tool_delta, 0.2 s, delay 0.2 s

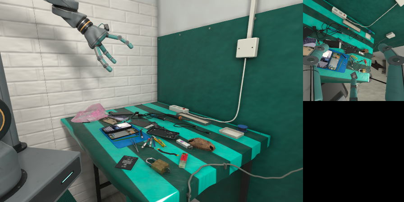R -144 -27 693, 66 71 23, 44 -12 -89, 134, tips 0 -75 147, 65 37 147, -65 37 147. Camera 1077, 0 22 97, 100 1 0

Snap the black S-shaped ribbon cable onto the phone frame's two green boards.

R479553574500491521471t500512499i485491499m515491499
